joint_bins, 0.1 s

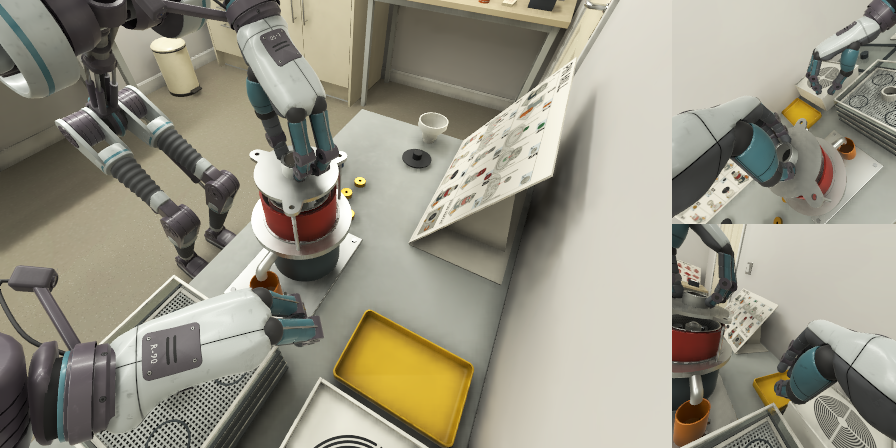R joints -39 115 69 83 153 -41 -52, 857 -357 179, 15 46 -88, 69 58 43, 15, tips 21 40 153, 30 76 154, 6 75 154. L joints 151 17 -100 100 78 -70 73, 746 -161 250, 1 0 -100, -97 26 -1, 33, tips 21 -30 153, 34 -83 154, 9 -85 154. Torso joints 285. Base. Camera 978 -442 540, -31 55 -77, 86 50 1

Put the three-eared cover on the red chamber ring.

128 128 128 128 128 128 128 32 128 128 128 128 128 128 128 128 128 128 128 128 128 128 128 128 39 128 128 128 128 128 128 128 128 128 128 128 128 128
